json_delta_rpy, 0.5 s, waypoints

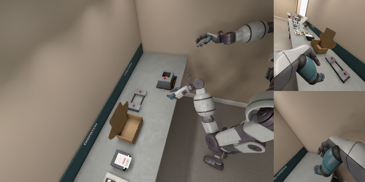R 611 -428 366, 71 45 -54, 53 -85 0, 43, tips 22 26 153, 34 90 154, 9 89 155. L 609 95 183, 79 -1 -61, 2 -100 3, 19, tips 22 -30 153, 22 -85 155, 9 -55 93. Base. Camera 244 770 1204, 48 -41 -77, -78 -60 -17

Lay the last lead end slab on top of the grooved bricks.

{"right": {"position": {"x": 0.5, "y": 1.7, "z": 0.3}, "rotation": {"roll": -0.1, "pitch": 0.0, "yaw": 0.0}, "thumb": {"thumb_x": 0.0, "thumb_y": 0.1, "thumb_z": 0.0}, "index": {"index_x": 0.0, "index_y": -0.1, "index_z": 0.0}}, "left": {"position": {"x": 0.6, "y": 1.4, "z": -0.5}, "rotation": {"roll": 0.0, "pitch": 0.0, "yaw": 0.1}, "thumb": {"thumb_x": 0.6, "thumb_y": 0.6, "thumb_z": 0.0}, "index": {"index_x": -0.1, "index_y": 0.3, "index_z": 0.0}, "middle": {"middle_x": 0.0, "middle_y": -0.1, "middle_z": 0.2}}, "base": {"forward": -2.4, "left": -6.3, "turn_left": 1.0}}
